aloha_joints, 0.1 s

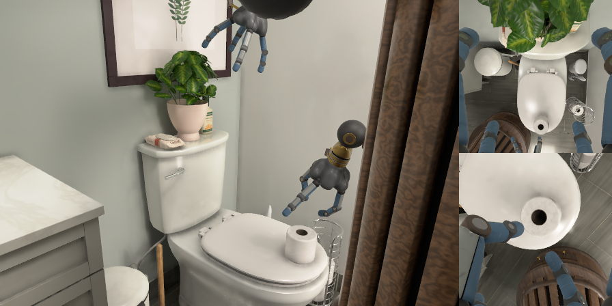R joints 83 32 -121 123 -161 84 25, 522 -114 669, 33 15 -93, -85 -38 -36, 53, tips 0 -37 179, 146 0 158, 0 36 179, -146 0 158. L joints 20 110 -99 83 85 -93 -125, 817 97 1128, 31 34 -89, 95 -17 26, 195, tips 0 110 179, 110 0 179, 0 -109 179, -110 0 179. Torso joints 288. Camera -375 420 1167, 92 -24 -31, -25 -97 2
[0.345, 1.913, -1.721, 1.456, 1.482, -1.624, -2.185, 1.00, 0.000, 0.110, 0.179, 0.110, 0.000, 0.179, 0.000, -0.109, 0.179, -0.110, 0.000, 0.179, 1.442, 0.555, -2.105, 2.140, -2.814, 1.470, 0.428, 0.27, 0.000, -0.037, 0.179, 0.146, 0.000, 0.158, 0.000, 0.036, 0.179, -0.146, 0.000, 0.158, 0.288]

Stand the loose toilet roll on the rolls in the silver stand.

[0.346, 1.911, -1.716, 1.460, 1.478, -1.629, -2.183, 1.00, 0.000, 0.109, 0.180, 0.110, 0.000, 0.178, 0.000, -0.109, 0.179, -0.109, 0.000, 0.179, 1.443, 0.556, -2.106, 2.142, -2.815, 1.469, 0.428, 0.27, 0.000, -0.037, 0.179, 0.146, 0.000, 0.157, 0.000, 0.036, 0.179, -0.146, 0.000, 0.157, 0.263]
